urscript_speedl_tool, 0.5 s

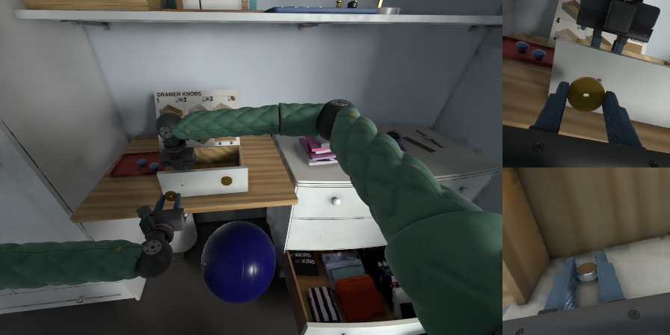R -253 466 582, 0 100 0, 99 0 12, 22. L -261 456 465, -14 2 99, 99 -1 14, 40. Base. Camera 534, 0 58 81, 100 0 0

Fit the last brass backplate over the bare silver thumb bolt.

speedl(in_tool([0.000, 0.000, 0.000, 0.00, 0.00, 0.00]), a=5) # right
rq_move(255) # right
speedl(in_tool([-0.015, 0.033, 0.009, -0.02, 0.03, 0.02]), a=5) # left
rq_move(182) # left
set_base([0.000, 0.000, 0.000])
